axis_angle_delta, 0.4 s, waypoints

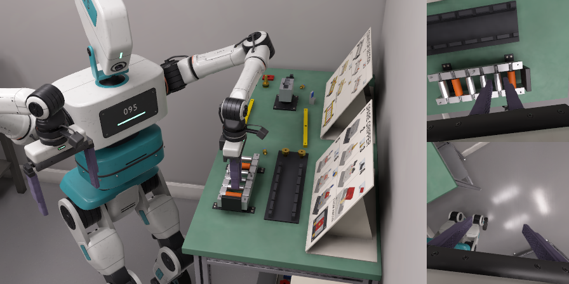R 381 -336 1145, 0 0 -100, 0 -100 0, 128. L 426 168 924, 0 0 -100, 57 -82 0, 28. Base. Camera 1356 -710 1956, -63 53 -57, 67 74 -5

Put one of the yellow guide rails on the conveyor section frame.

right position: 0.0 0.0 0.0
left position: 0.0 0.0 6.0; rotation: 0.34 0.92 0.18 0.2
base: 0.0 0.0 0.0
